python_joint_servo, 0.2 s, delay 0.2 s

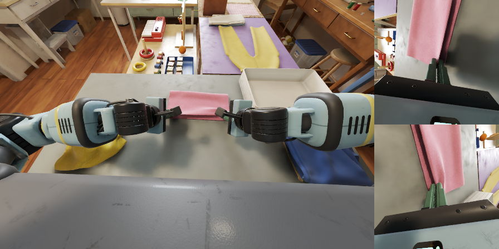R joints 120 47 -108 134 -147 68 9, 486 -133 28, 63 21 -75, 77 -1 64, 3. L joints 92 40 -78 131 30 -80 171, 488 85 26, 61 -26 -75, -77 1 -64, 5. Torso joints 344. Base. Camera 202 2 428, 51 2 -86, 4 -100 0
right.servo_j([2.093, 0.814, -1.888, 2.344, -2.566, 1.184, 0.155])
right.gripper.move(0.003)
left.servo_j([1.606, 0.693, -1.364, 2.287, 0.532, -1.401, 2.992])
left.gripper.move(0.005)
torso.move(0.344)
base.move(0.000, 0.000, 0.000)

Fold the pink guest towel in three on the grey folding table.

right.servo_j([2.090, 0.811, -1.886, 2.347, -2.576, 1.194, 0.163])
right.gripper.move(0.000)
left.servo_j([1.605, 0.692, -1.363, 2.287, 0.529, -1.405, 2.996])
left.gripper.move(0.006)
